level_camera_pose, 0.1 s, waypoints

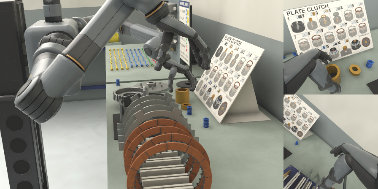R 94 203 916, 0 100 0, 99 0 14, 96, tips 17 -13 122, 29 106 124, 6 107 125, -18 107 121. L 156 433 1478, 6 91 -42, -99 0 -14, 79, tips 17 1 123, 28 -94 124, 6 -95 125, -17 -95 121. Base. Camera 493, -1 29 96, 100 4 0
R523551479500600500599500514096t500500500i500500500m500500500r500500500 L539608619506591458401500486079t500500500i500500500m500500500r500500500 B500500500

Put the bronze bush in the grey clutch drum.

L539611620506591459401500486080t500501500i500500501
